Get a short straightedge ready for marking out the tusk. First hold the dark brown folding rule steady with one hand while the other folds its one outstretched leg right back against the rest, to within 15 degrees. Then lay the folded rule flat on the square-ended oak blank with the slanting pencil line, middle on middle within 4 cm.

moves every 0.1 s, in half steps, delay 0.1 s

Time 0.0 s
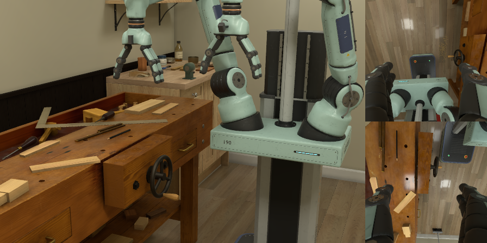C515 R456576682500600500591500458152t500408677i515590678m485590678e519495744 L537562625500600500410500543152t500592677i515409678m485409678e621497652

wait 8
L500500500
hold
R497504505t500504500i500497500m500497500 L497504505503500506500t500496500i500504500m500504500
R492508513t500507500i500493500m500493500 L492512511508500513500t500493500i500508500m500508500
R486516526500502500500t500509500i500490500m500490500 L489522518513502520500t500490500i500510500m500510500
R479524538t500510500i500490500m500490500 L483528523518504528500t500490500i500510500m500510500
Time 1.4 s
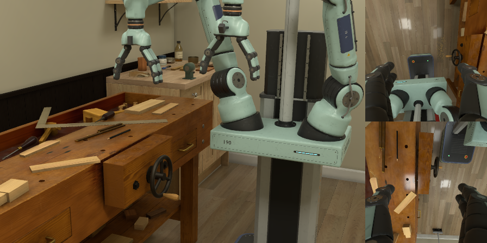C515 R455578684500600500590500457148t500414677i515584679m485584679e519495744 L535564627494600504410493543147t500586677i515416678m485416678e625497651

R471532549500502500500t500509500i500490500m500490500 L480530525521504533500t500491500i500510500m500510500
R466536558500504502500t500507499i500490499m500490499 L478532526521502533500t500493500i500510500m500510500
R465538562500504502500t500506499i500490499m500490499 L478534528521502533500t500494500i500510500m500510500
R463540562500504500500t500506500i500490500m500490500 L478534528522504535500t500494500i500510500m500510500
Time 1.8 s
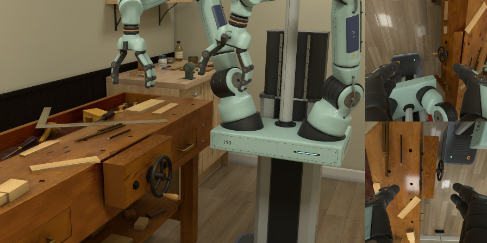C515 R449585694500600500589500455123t500425677i515571678m485571678e520495745 L530571633473594518415467542123t500575677i515429678m485429678e634496648

R463542562500504500500t500507500i500490500m500490500 L480534527522504535500t500493500i500511500m500511500
R463540562500504502500t500508500i500489500m500489500 L480534527521502533500t500493500i500511500m500511500
R463540562500504502500t500508500i500489500m500489500 L478534528521502533500t500492500i500511500m500511500
R463540562t500509500i500489500m500489500 L478534528522504535500t500492500i500511500m500511500
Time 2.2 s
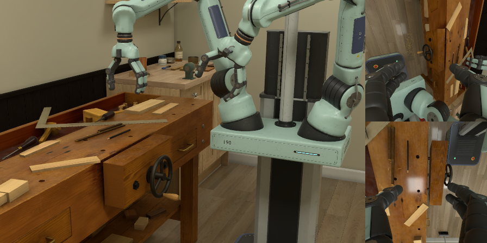C515 R441593708500600500588500453101t500434677i515558678m485558678e517496744 L525578640452581533427442537101t500566677i515442678m485442678e640497643

R463540562502504502500t500509500i500489497m500489497 L478536526522504535500t500491500i500511500m500511500
R463540562502504502500t500509500i500488492m500488492 L478536526521502533500t500491500i500511500m500511500
R463540562500504502500t500509500i500489488m500489488 L478536528523502533500t500491500i500512500m500512500
R463540562500504502500t500508500i500490486m500490486 L476536528521504533500t500491500i500512500m500512500
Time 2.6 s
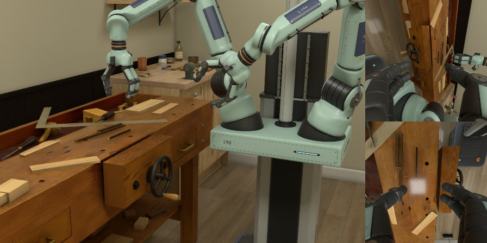C515 R433602721500600500587500451075t500445677i515542672m485542672e511498742 L520584646436562545444422528077t500555677i515456678m485456678e640501633

R465540560500504502500t500509495i500490490m500490490 L476536526521504533500t500491500i500505500m500505500
R465538560500504502500t500510490i500491495m500491495 L478536528521504533500t500490500i500505500m500505500
R465538560t500511485i500497498m500497498 L478536526521502533500t500490500i500504500m500504500
R465538560502504500500t500510487i500497500m500497500 L478534526521502533500t500489500
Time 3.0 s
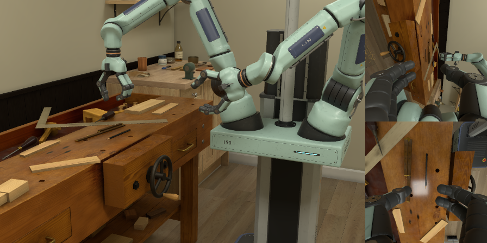C515 R425611734499600500585501448050t500458669i515530661m485530661e503501740 L514592652425538555465408516057t500544677i515465678m485465678e637514615

R465540560t500510492i500498500m500498500 L476534528521502533500t500495499i500505499m500505499e467602404
R464542558500504502500t500507498i500499500m500499500 L476536528521504533500i500501500m500501500e451600420
R468550557t500498504i500497499m500497499 L476536528521504533500t500497500e436598439
R473558549500504502500t500493503i500499500m500499500 L474536528521502533500t500497500i500499500m500499500e426598453
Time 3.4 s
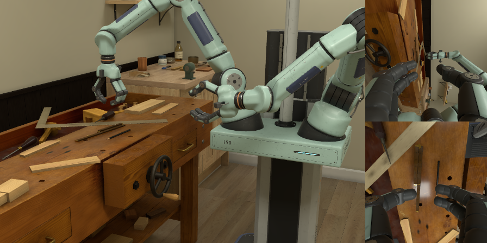C515 R418620747499600500584501446037t500469659i515528660m485528660e493506738 L509598658421511560487401502046t500537676i515468678m485468678e627534598

R477564538t500498498e457532507 L474538530521502533500e420602464
R485562522t500503496e463528512 L474538530521502533500e415606475
R494554513t500504498 L474536530521502533500e415610485
R499538504 L474536530521502533500e414614495
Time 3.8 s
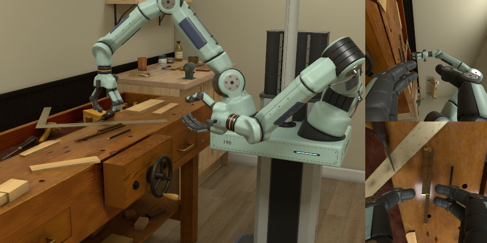C515 R414633754499600501583501445038t500467659i515527660m485527660e484512739 L503605664423483561511402487044t500534677i515468678m485468678e609556592

R500522500t500502500 L476536528519502530500e425612501
R500510500t500503500 L479530523516502526500e446602502
L488520516511502519500e470580501
L495508509e490538500
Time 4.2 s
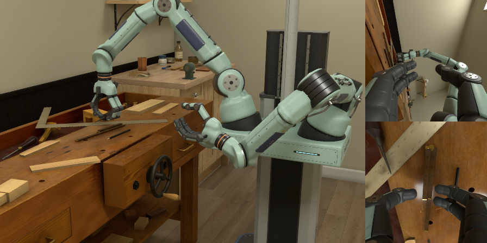C515 R413637754499600501583501445035t500470659i515527660m485527660e483513739 L499612670430460559531408474044t500534677i515468678m485468678e597577592

hold
hold
hold
R502514498
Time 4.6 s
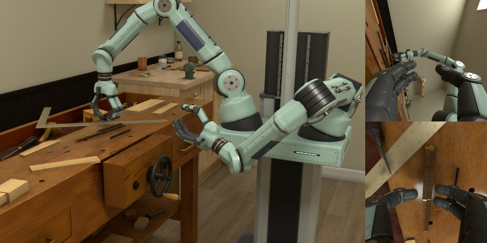C515 R414637754499600501583501445034t500471659i515527660m485527660e483513739 L498612670431458558532409473044t500534677i515468678m485468678e597578592

R504528497
R506540497500502500500
R506542497e483514509
R504540499e484514513
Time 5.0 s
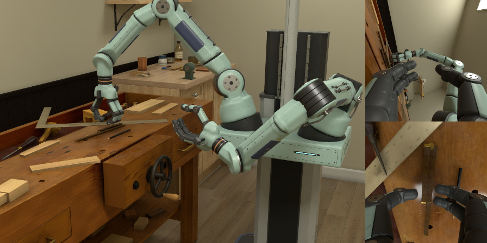C515 R414644754499600501583501444034t500471659i515527660m485527660e480516739 L498612670430458558532409473044t500534677i515468678m485468678e597578592

R502532500e486514512
R500516498
R500504500
hold
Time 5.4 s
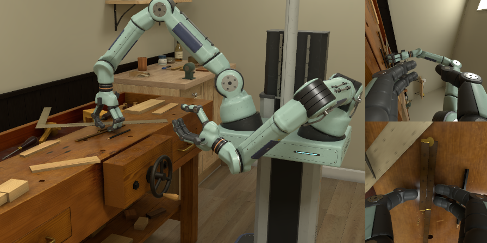C515 R414649753499600501583501444034t500471659i515527660m485527660e478518741 L498612670430458558532409473044t500534677i515468678m485468678e597578592

hold
Rt500501500i500498500m500498500
Rt500505500i500495500m500495500
Ri500495500m500495500
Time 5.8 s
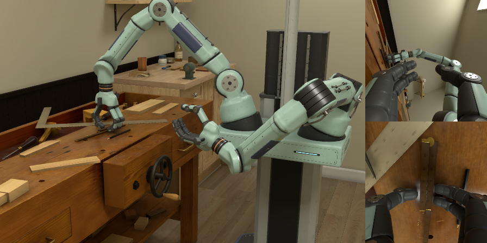C515 R414649754499600501583502444031t500472659i515526660m485526660e478518741 L498612670431458558532409473044t500534677i515468678m485468678e597578592

Rt500504500i500495500m500495500
Rt500503500i500495500m500495500
Rt500499500i500495500m500499500
Rt500500499i500499499m500499499
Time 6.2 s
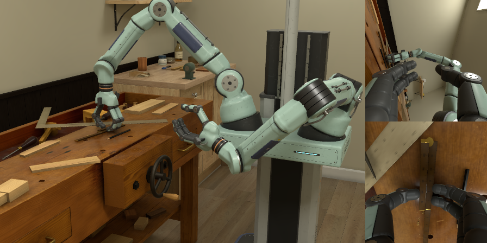C515 R414649754499600501583502444024t500475659i515521661m485521661e478518741 L498612670431458558532409473044t500534677i515468678m485468678e597578592

Rt500502498i500498498m500498498
Rt500505497i500498498m500497498
Rt500504498
Rt500505498i500496498m500495498
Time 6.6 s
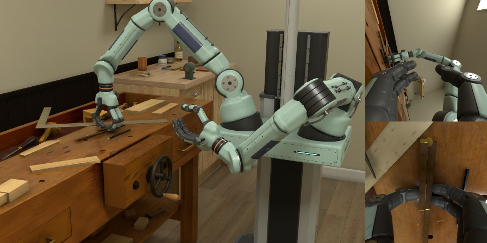C515 R414649754499600501583502444023t500476658i515521660m485521660e478518741 L498612670431458558532409473044t500534677i515468678m485468678e597578592

hold
hold
R500492500
R500484500
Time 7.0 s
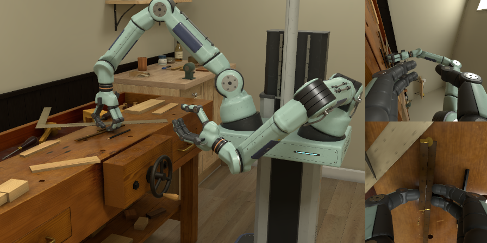C515 R414649754499600501583501444023t500476658i515521660m485521660e478518741 L498612670430458558532409473044t500534677i515468678m485468678e597578592

R500470500
R500462500
R500460500
R500466500
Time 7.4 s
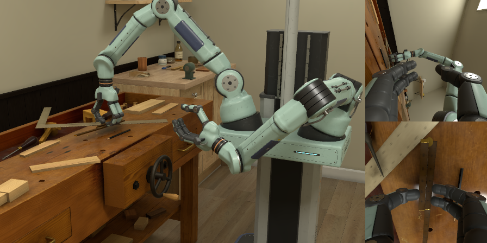C515 R414642754499600501583502444023t500476658i515521660m485521660e482514741 L498612670431458558532409473044t500534677i515468678m485468678e597578592

R500478500
hold
hold
hold
R502472498500500498500
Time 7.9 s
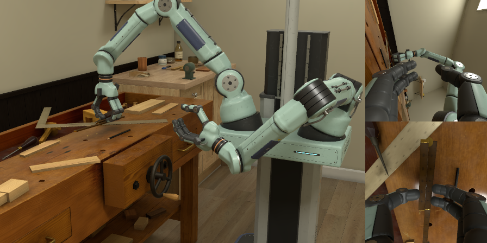C515 R414639754499600501583502444023t500476658i515521660m485521660e483513741 L498612670430458558532409473044t500534677i515468678m485468678e597578592

R505442491497500496500
R515418478495500493500
R525414462490502487500
R531430451487502482500e523484507
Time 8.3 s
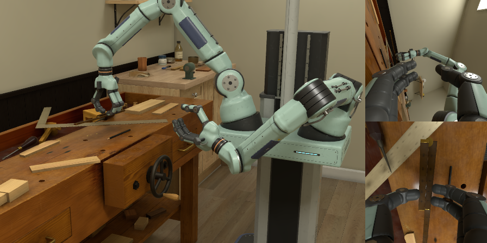C515 R417626750502600498583497444023t500476658i515521660m485521660e490508741 L498612670431458558532409473044t500534677i515468678m485468678e597578592

R536454444485502480500e513496516
R538468442485502478500e503502520
R541472435482502474500e497506519 L500500500
R544474431480502473500e493508517
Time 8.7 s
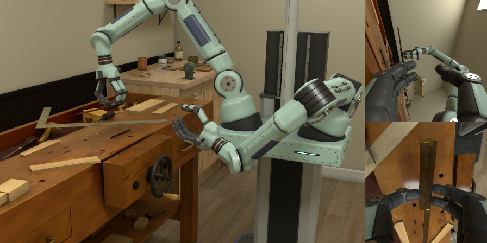C515 R424616738516598488580480444023t500476658i515521660m485521660e492508744 L498612670431458558532409473044t500534677i515468678m485468678e597578592

R549476424479504471500e491510518
R552474417477504469500e488512516
R555474413475504469500e486512514
R557474410475502467500e485512510
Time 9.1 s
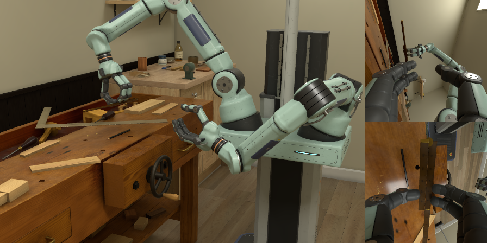C515 R435611721535590473572456447023t500476658i515521660m485521660e490509747 L498612670431458558532409473044t500534677i515468678m485468678e597578592

R557472410477502467500e483514505
R557472410475504467500
R557474410475504467500 L493494507
R559474410475504467500 L480486517
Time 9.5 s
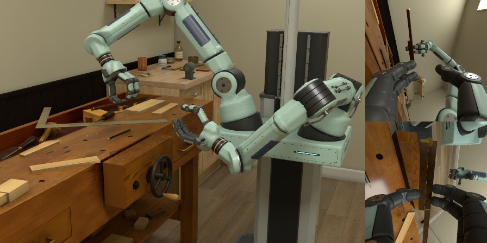C515 R448604702553574458558432455023t500476658i515521660m485521660e487512747 L498612670430458558532409473044t500534677i515468678m485468678e597578593

R555474413477504467500 L464478530
R554476417477504469500 L449472540
R544480433480502475500 L443468549
R533486452485502482500 L441466551
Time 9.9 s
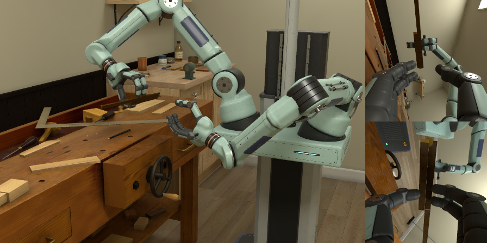C515 R460599684566553446541415467023t500476658i515521660m485521660e484514746 L490607677431458559532409473044t500534677i515468678m485468678e589575599

R518492473492502489500 L446468547
R506496489 L455472539
R502500498t500504499i500495498 L464476530
L471482523
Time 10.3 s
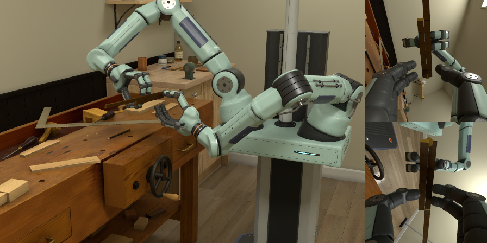C515 R463597679569545443534411470023t500476658i515521660m485521660e483515746 L479601687431458559532409473044t500534677i515468678m485468678e581572606

L484490515
L495496507
L500498500
hold
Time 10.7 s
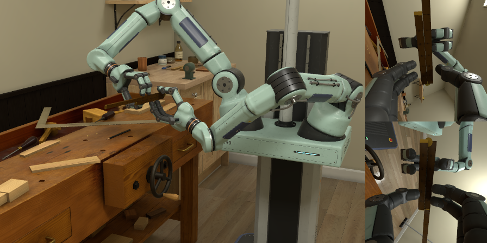C515 R463597679569545443534411470023t500475659i515520660m485520660e483515746 L476599689431458558532409473044t500534677i515468678m485468678e579572607

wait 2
Lt500498500i500502500m500502500
Lt500495500i500505500m500505500
Lt500495500
Lt500495500i500505500m500505500
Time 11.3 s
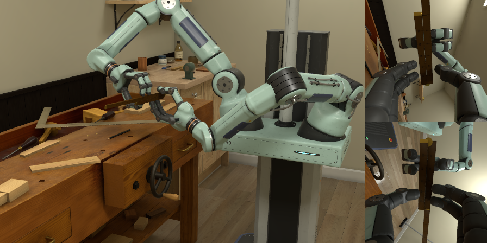C515 R463597679569545443534411470023t500475659i515520660m485520660e483515746 L476599689430458558532409473036t500530677i515471678m485471678e579572607

Lt500495500i500505500m500505500
Lt500495500i500505500m500505500
Lt500495500i500505500m500505500
Lt500498500i500501500m500501500
Lt500491497i500506498m500506498
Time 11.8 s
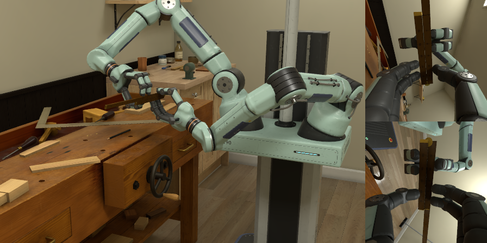C515 R463597679569545443534411470023t500475659i515520660m485520660e483515746 L476599689430458558532409473027t500526677i515476679m485476679e579572607

Lt500484494i500512496m500512496
Lt500481492i500515495m500515495
hold
Lt500481493i500516495m500516495
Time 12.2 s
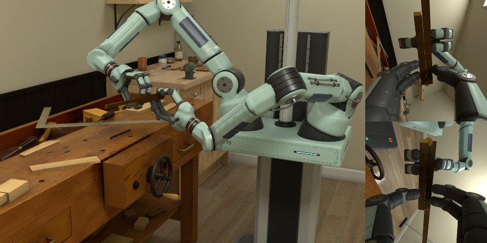C515 R463597679569545443534411470023t500475659i515520660m485520660e483515746 L476599689430458558532409473025t500524676i515476678m485476678e579572607

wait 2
Rt500503499i500498499m500498500
Rt500501500i500499500m500499500
Rt500499500i500501500m500501500
hold
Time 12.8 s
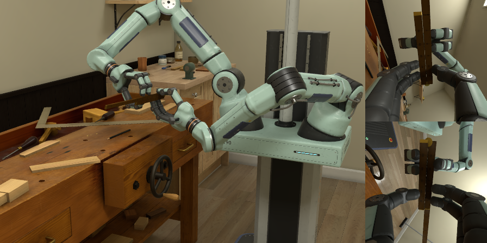C515 R463597679569545443534411470023t500475659i515520660m485520660e483515746 L476599689430458558532409473024t500524676i515477678m485477678e579572607

Rt500498500i500502500m500502500
Rt500498500i500502500m500502500
Rt500496500i500505500m500505500
Rt500494500i500508500m500508500
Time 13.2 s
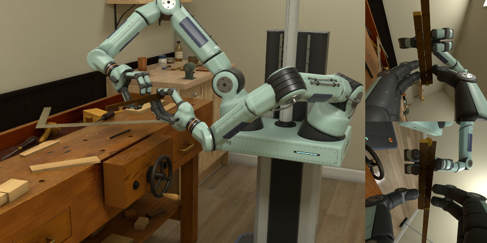C515 R463597679569545443534411470028t500472659i515523660m485523660e483515746 L476599689430458558532409473024t500524676i515476678m485477678e579572607

Rt500493500i500510500m500510500
Rt500496500
hold
hold
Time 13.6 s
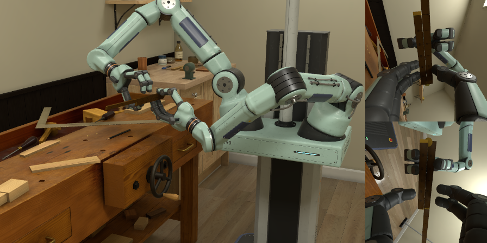C515 R463597679569545443534411470044t500466659i515532660m485532660e483515746 L476599689430458558532409473024t500524676i515476678m485477678e579572607

R499500494
R493502481498500500500
R486506460
R476510437498500498500
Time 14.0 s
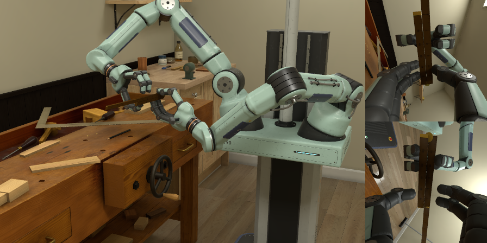C515 R462598674569545443534411471044t500466659i515533660m485533660e480517746 L476599689430458558532409473024t500524676i515476678m485477678e579572607

R468514422497502496500t500500499
R463518415495502497500
R455522418
R446530425
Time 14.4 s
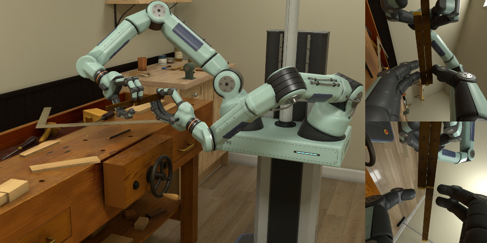C515 R454601657570542442532409473044t500466658i515533660m485533660e469527740 L476599689430458558532409473024t500524676i515476678m485477678e579572607

R434530441
R422512465
R417490497
R426472532
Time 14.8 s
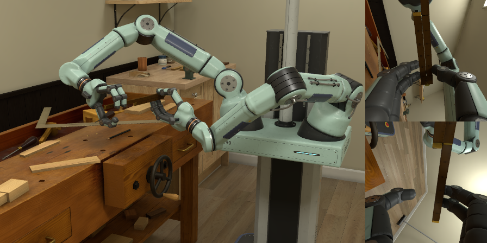C515 R438604650570542442532409473044t500466658i515533660m485533660e459541734 L476599689430458558532409473024t500524676i515476678m485477678e579572607

R442464559
R461464579
R479466586
R498472591e516492564
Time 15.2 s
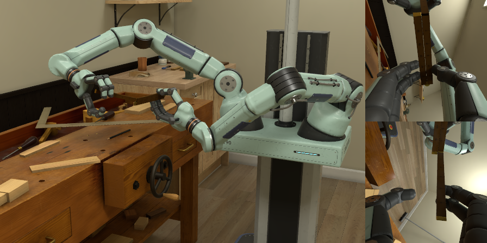C515 R429597665569542441533409473044t500466658i515533660m485533660e459542740 L476599689431458558532409473024t500524676i515476678m485477678e579572607

R518478592e522490578
R538486589e535472570
R554494577
R572506560
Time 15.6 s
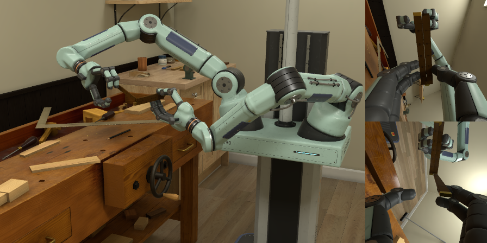C515 R436593683569542441533409473044t500466658i515533660m485533660e467535754 L476599689431458559532409473024t500524676i515476678m485477678e579572607

R582516544
R586524521e545462532
R583528498e534480537
R566528480e519496531
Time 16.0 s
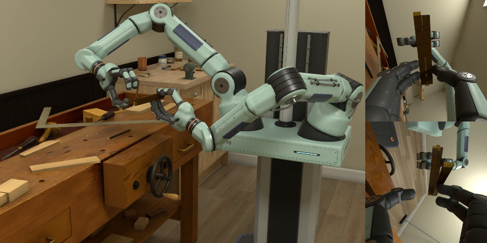C515 R453598688569542441533409473044t500466658i515533660m485533660e476527761 L476599689431458558532409473024t500524676i515476678m485477678e579572607

R548526472e508500515
R532520471
R520508475
R512490484
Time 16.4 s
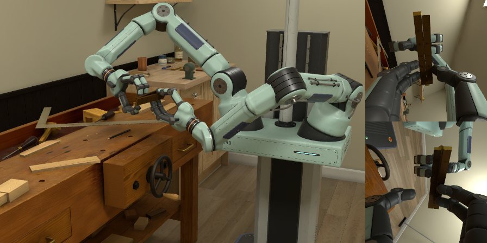C515 R460602683569542442533409473044t500466658i515533660m485533660e477526762 L476599689430458558532409473024t500524676i515476678m485477678e579572607

R510476488
R514472486
R518478483
R518492483
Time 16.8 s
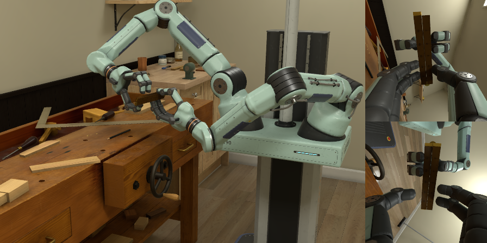C515 R463597680569542442533409473044t500466658i515533660m485533660e480522760 L476599689431458558532409473024t500524676i515476678m485477678e579572607

R516504487
hold
hold
R500500500
